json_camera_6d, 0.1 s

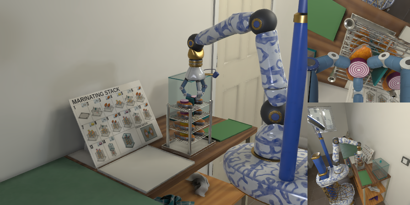R 186 -18 1638, 2 95 31, -76 21 -62, 33, tips 0 -25 133, 22 12 132, -22 11 132. Base. Camera 704, -1 -95 -30
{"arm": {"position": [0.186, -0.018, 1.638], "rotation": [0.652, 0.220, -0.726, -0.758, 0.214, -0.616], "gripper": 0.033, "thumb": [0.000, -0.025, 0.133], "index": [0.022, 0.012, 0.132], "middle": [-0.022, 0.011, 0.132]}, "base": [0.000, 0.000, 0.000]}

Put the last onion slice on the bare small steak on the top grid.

{"arm": {"position": [0.186, -0.018, 1.638], "rotation": [0.652, 0.220, -0.726, -0.758, 0.215, -0.616], "gripper": 0.035, "thumb": [0.000, -0.026, 0.132], "index": [0.023, 0.012, 0.132], "middle": [-0.024, 0.012, 0.132]}, "base": [0.000, 0.000, 0.000]}
